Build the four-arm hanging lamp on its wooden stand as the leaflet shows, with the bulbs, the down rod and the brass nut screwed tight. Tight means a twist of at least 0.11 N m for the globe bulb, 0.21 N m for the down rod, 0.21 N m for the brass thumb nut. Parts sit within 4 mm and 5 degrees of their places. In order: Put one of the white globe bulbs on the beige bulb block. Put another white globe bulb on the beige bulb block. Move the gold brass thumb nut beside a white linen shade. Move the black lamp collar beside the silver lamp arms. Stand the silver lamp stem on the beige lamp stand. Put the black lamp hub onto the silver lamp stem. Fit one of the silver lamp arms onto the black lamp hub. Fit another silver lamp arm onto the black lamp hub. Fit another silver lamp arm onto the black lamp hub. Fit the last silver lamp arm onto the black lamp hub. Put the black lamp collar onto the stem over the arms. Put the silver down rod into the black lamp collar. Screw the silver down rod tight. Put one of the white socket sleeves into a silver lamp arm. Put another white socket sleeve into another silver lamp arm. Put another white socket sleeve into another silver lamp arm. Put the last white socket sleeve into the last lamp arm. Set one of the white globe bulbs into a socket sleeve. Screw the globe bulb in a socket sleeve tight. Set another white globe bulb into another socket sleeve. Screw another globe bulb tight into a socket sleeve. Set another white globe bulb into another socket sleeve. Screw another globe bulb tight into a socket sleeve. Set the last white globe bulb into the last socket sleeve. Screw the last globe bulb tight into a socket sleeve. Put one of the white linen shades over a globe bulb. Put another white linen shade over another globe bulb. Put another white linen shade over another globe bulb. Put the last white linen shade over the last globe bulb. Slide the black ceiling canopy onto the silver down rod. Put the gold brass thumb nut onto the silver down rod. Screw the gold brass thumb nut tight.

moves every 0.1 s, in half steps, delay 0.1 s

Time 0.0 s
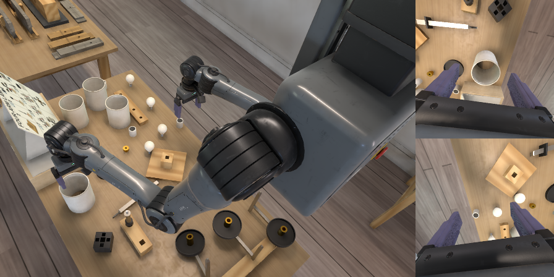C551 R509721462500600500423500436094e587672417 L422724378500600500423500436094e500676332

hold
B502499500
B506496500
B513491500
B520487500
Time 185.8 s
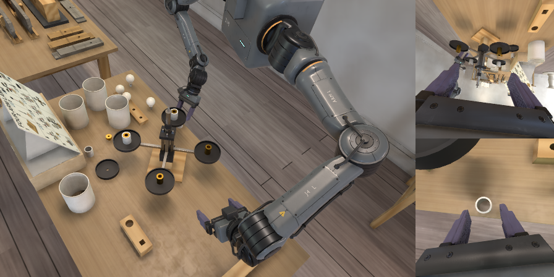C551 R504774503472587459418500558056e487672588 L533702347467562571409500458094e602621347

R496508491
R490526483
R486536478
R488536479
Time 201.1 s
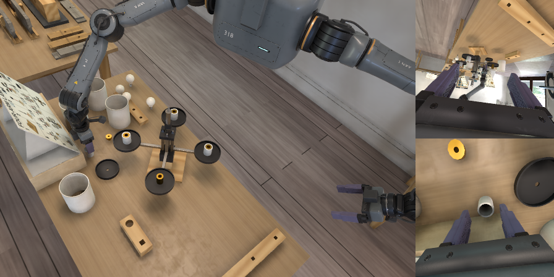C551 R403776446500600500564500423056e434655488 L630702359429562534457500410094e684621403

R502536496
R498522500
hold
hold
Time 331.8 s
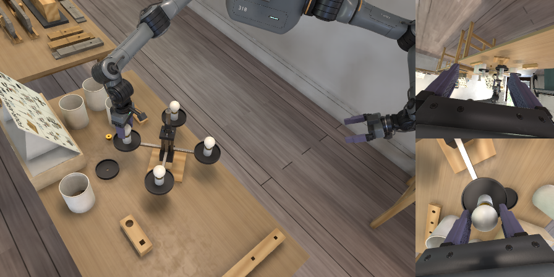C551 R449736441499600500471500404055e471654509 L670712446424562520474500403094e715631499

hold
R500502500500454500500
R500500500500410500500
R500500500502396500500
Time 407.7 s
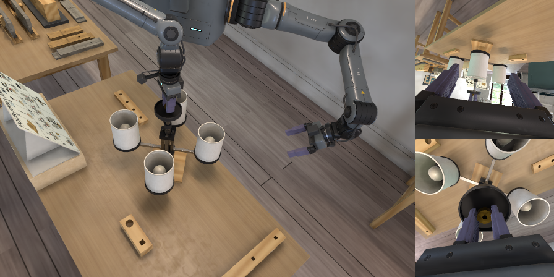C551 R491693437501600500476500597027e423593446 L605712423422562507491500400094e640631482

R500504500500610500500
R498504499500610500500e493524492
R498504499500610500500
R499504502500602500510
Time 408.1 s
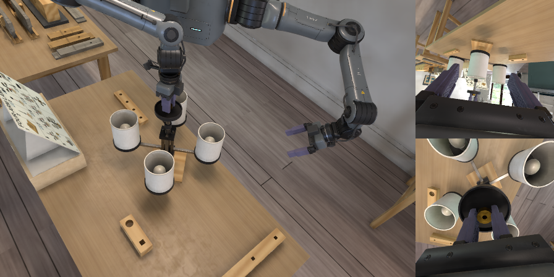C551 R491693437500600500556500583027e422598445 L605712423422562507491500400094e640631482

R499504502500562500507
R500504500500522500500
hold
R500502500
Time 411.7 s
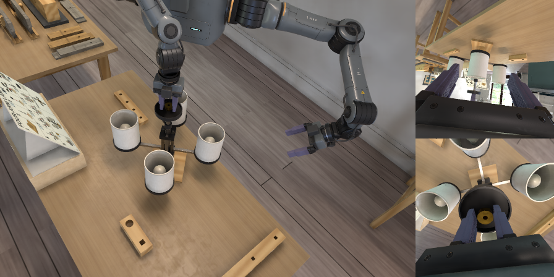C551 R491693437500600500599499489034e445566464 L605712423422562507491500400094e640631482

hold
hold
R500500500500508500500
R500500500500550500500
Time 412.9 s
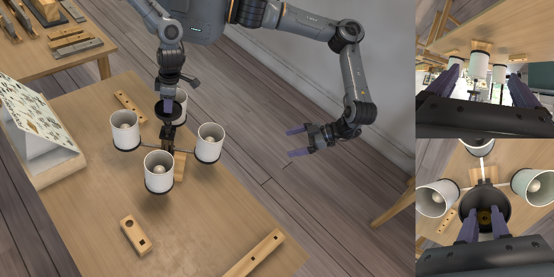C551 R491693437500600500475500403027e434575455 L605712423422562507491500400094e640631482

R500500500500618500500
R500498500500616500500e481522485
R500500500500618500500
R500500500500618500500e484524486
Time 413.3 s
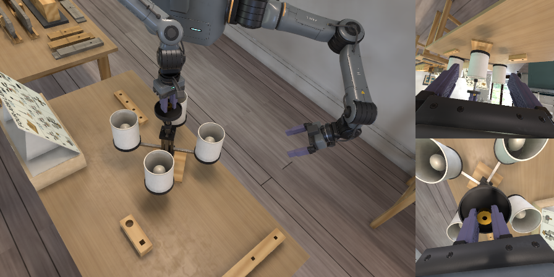C551 R491693437500600500409500459027e430581452 L605712423422562507491500400094e640631482

R500500500500616500500
R500500500500616500500
R500500500500618500500e486526487
R500500500500618500500
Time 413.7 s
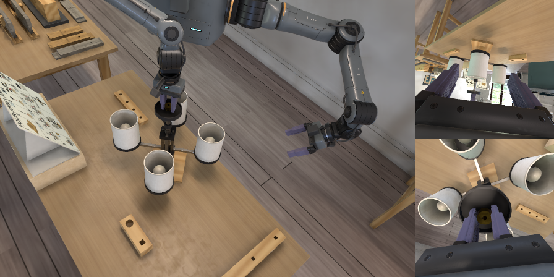C551 R491693437500600500411500545027e426587449 L605712423422562507491500400094e640631483

R500500500500618500500e488524488
R498500499500618500500
R498500499500616500500e489524491
R500500500500618500500
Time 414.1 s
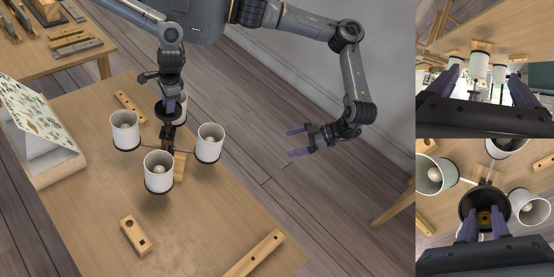C551 R491693437500600500480500598027e424593446 L605712423422562507491500400094e640631482

R500500500500618500500e491524491
R500500500500618500500
R500500500500618500500
R500500500500618500500e494520493
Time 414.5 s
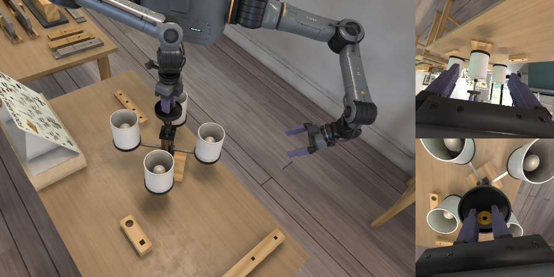C551 R491693437500600500564500577027e422599444 L605712423422562507491500400094e640631482

R500500500500608500510e504494502
R500500500500566500507e504482506
R498500499500524500500
hold
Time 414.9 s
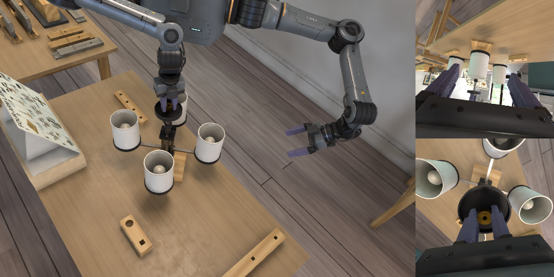C551 R491693437500600500594500534032e422598445 L605712423422562507491500400094e640631483

hold
hold
hold
hold
R500500500500454500500
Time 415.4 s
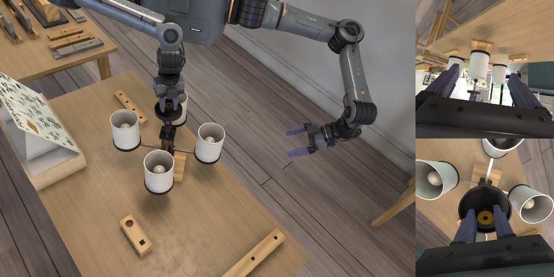C551 R491693437500600500594500534034e422598445 L605712423422562507491500400094e640631483

R500500500500408500500e508480506
R500500500500392500500
R502500501500390500500
R500500500500390500500e510474511
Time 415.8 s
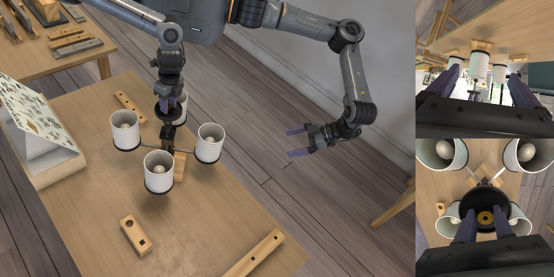C551 R491694437500600500545500590034e424594446 L605712423422562507491500400094e640631482

R500498500500390500500
R499500502500392500500
R500500500500392500500e513474510
R500500500498390499500
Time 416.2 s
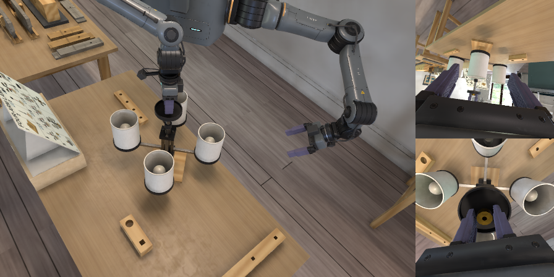C551 R491694437500600500464500593034e426588448 L605712423422562507491500400094e640631482

R500500500498390499500e511472514
R500500500500392500500
R500498500500392500500
R501498498500392500500e516474514
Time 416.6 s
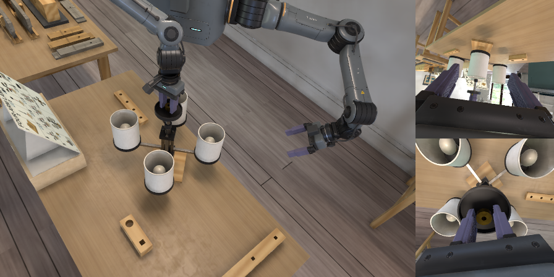C551 R491693437500600500406500535034e429583451 L605712423422562507491500400094e640631482

R498500499500392500500
R500500500500390500500e519474517
R500500500500390500500
R500500500500392500500
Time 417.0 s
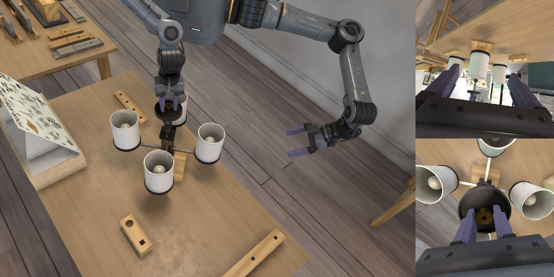C551 R491693437500600500411500455034e433577454 L605712423422562507491500400094e640631482

R500500500500392500500e520476518
R500500500500390500500
R500500500500390500500
R500500500500392500500e522478519
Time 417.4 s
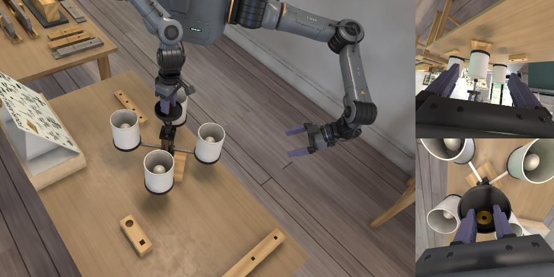C551 R491694437500600500474500403034e438572458 L605712423422562507491500400094e640631483

R500500500500392500500
R500498500501390498500
R500498500501390498500e507492508
R500500500500392500500
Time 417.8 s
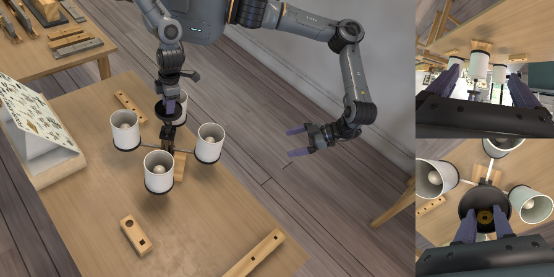C551 R491693437500600500554500416034e442569461 L605712423422562507491500400094e640631482

R500502500500392500500e501500498
R500500500500390500500
R501498498500398500466
R500500500500438500500
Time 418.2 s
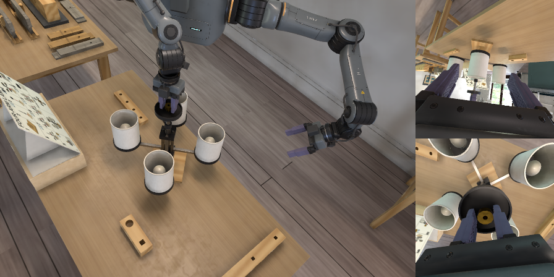C551 R491693437500600500598500481034e444567463 L605712423422562507491500400094e640631482

R500500500500478500500
R500500500
hold
hold
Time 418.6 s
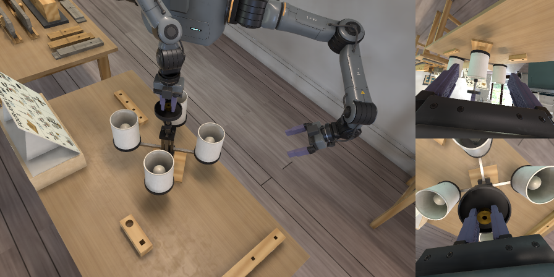C551 R491693437500600500600500491025e445567463 L605712423422562507491500400094e640631482

R500500500500510500500
R500500500500550500500
R500500500500594500500
R500500500500614500500
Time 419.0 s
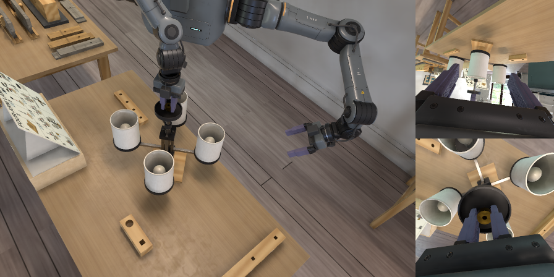C551 R491693437500600500589500455025e442569461 L605712423422562507491500400094e640631482

R500500500500618500500
R500500500500618500500
R500500500500618500500e477520483
R500500500500616500500
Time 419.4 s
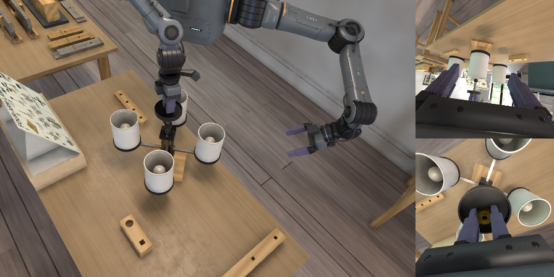C551 R491693437500600500520500402025e436574456 L605712423422562507491500400094e640631482

R500500500500616500500
R500500500500618500500e479524484
R500500500500618500500
R500500500500618500500
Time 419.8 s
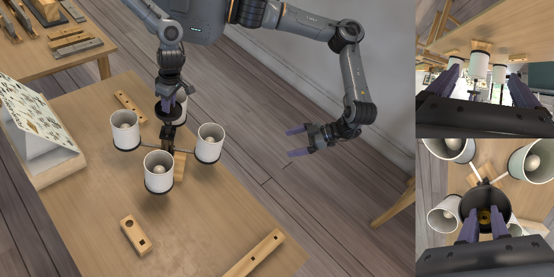C551 R491693437500600500436500423025e431580453 L605712423422562507491500400094e640631482

R500500500500618500500e482524486
R498500499500618500500
R498502499500616500500
R500502500500618500500e489528486
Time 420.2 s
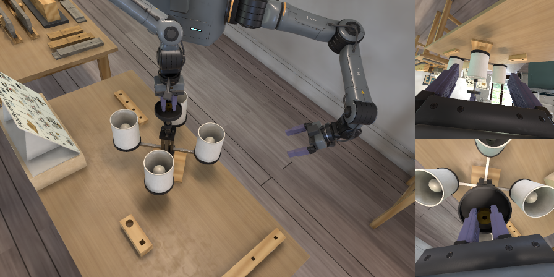C551 R491694437501600500400501501025e427586449 L605712423422562507491500400094e640631482

R500502500500618500500
R500502500500618500500e490524489
R498502499500618500500
R500502500500616500500
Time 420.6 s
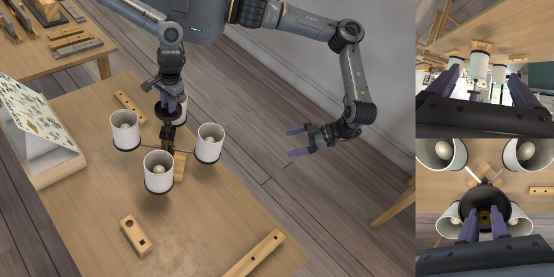C551 R491694437500600500439500579025e424591447 L605712423422562507491500400094e640631482

R500502500500616500500e491524491
R500502500500618500500
R500502500500618500500
R498502499500618500500e491524491
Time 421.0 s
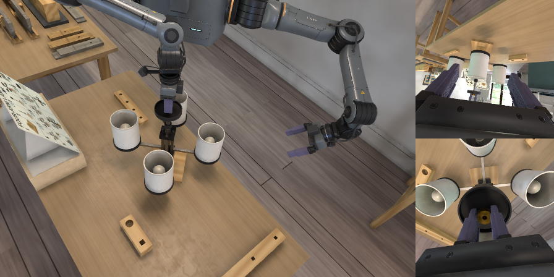C551 R491694437500600500523500597025e423597445 L605712423422562507491500400094e640631483

R498502499500618500500e498498499
R500502500500618500500e499494502
R499500502500610500510
R499500502500568500509
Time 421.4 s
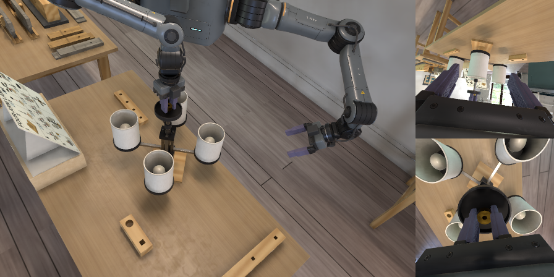C551 R491694437500600500590500544025e422599444 L605712423422562507491500400094e640631483

hold
hold
R500500500500500500500
hold
hold
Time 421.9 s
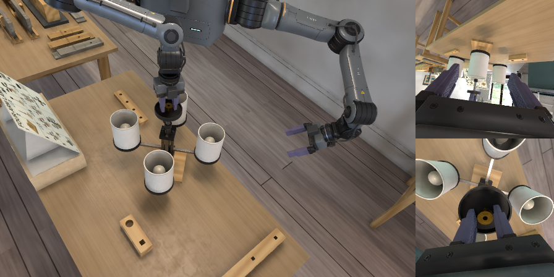C551 R491694437500600500594500535034e422600444 L605712423422562507491500400094e640631483

hold
R500500500500450500500e503486503
R500500500500400500500
R500500500500384500500e507474508
R500500500500384500500
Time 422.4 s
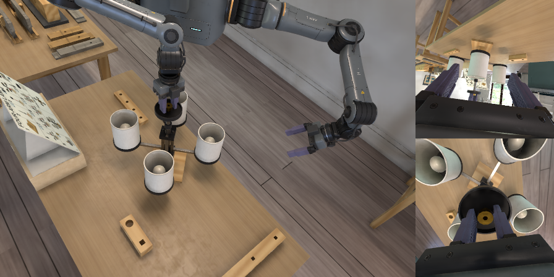C551 R491694437500600500567500575034e423596445 L605712423422562507491500400094e640631482

R500500500500384500500e509472510
R500500500500382500500
R500500500500382500500e510472511
R500500500500382500500
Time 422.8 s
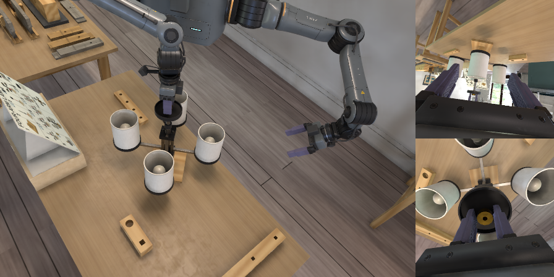C551 R491694437500600500484500599034e425590447 L605712423422562507491500400094e640631482

R500500500500384500500e512472512
R500498500500384500500
R500500500500382500500
R500500500500382500500e515472515
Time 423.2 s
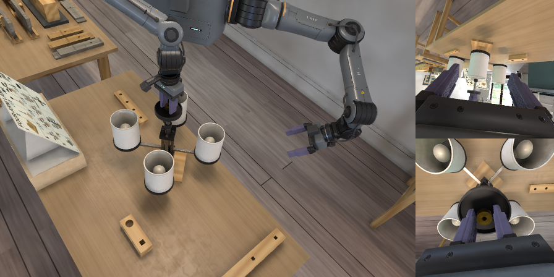C551 R491694437500600500413500549034e428585450 L605712423422562507491500400094e640631482

R500500500500382500500
R500500500500382500500
R500500500500384500500e519472517
R500498500500384500500
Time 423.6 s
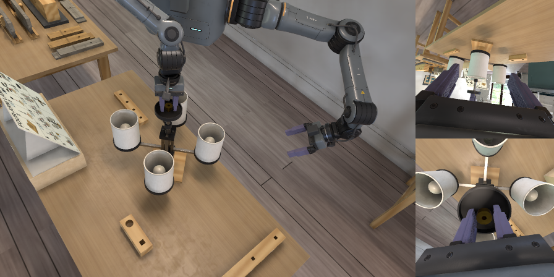C551 R491694437500600500407500462034e432578453 L605712423422562507491500400094e640631482

R500500500500382500500
R500500500501382498500e520476518
R500500500501384498500
R500500500500384500500
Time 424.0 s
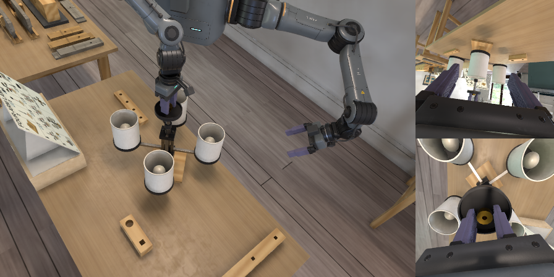C551 R491694437500600500471500404034e437573457 L605712423422562507491500400094e640631482

R500500500500382500500e527476523
R500500500500382500500
R500500500500382500500e518486514
R500498500500382500500e505494504
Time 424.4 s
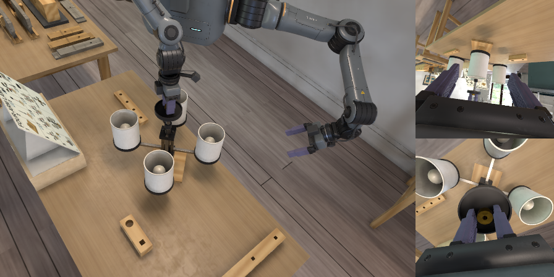C551 R491694437500600500557500418034e442569461 L605712423422562507491500400094e640631482

R498500499500384500500
R501500498500392500466
R500500500500432500500
R500500500500476500500
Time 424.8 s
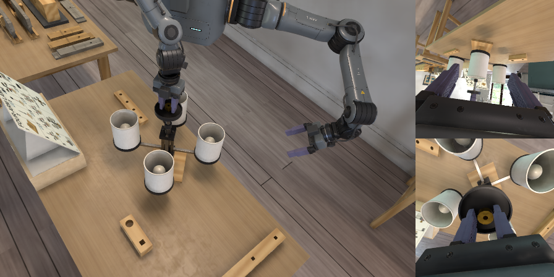C551 R491694437500600500599500486034e445567463 L605712423422562507491500400094e640631482

hold
hold
hold
R500500500500510500500
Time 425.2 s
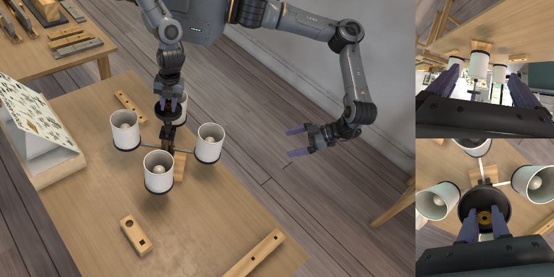C551 R491694437500600500600500490027e445567463 L605712423422562507491500400094e640631482

R500500500501550498500e487506494
R500500500501594498500
R500500500500614500500
R500500500500618500500
